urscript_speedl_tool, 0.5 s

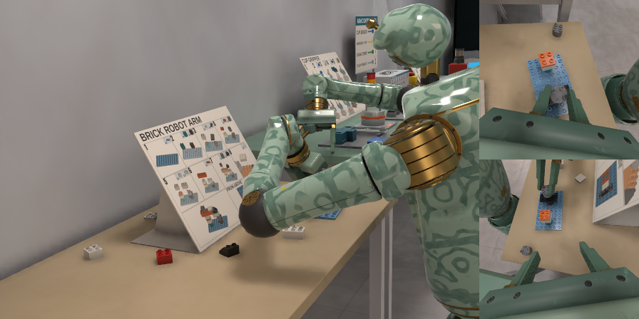R 208 348 1541, -9 82 -56, -99 0 15, 77. L 185 402 1334, 47 80 37, 62 0 -79, 31. Base. Camera 1230, -1 23 97, 100 5 0

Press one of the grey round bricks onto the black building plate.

speedl(in_tool([0.000, 0.000, 0.000, 0.00, 0.00, 0.00]), a=5) # right
rq_move(78) # right
speedl(in_tool([-0.010, 0.001, 0.016, 0.00, 0.00, 0.00]), a=5) # left
rq_move(207) # left
set_base([0.000, 0.000, 0.000])
